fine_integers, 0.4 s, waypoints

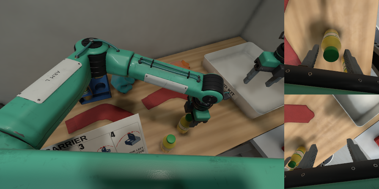R 477 -435 265, 0 0 -100, -16 -99 0, 70. L 378 -197 136, 0 0 -100, -100 -6 0, 58. Base. Camera 126 -1 681, 56 2 -83, 3 -100 0
47747,-43503,26455,31290,-2548,75,6954,37789,-19726,13551,-22843,21537,-23,5807,0,0,0

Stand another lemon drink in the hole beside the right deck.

47757,-43504,26452,31282,-2549,77,6954,37791,-19720,13544,-22842,21536,-2,0,-1,-3,-4
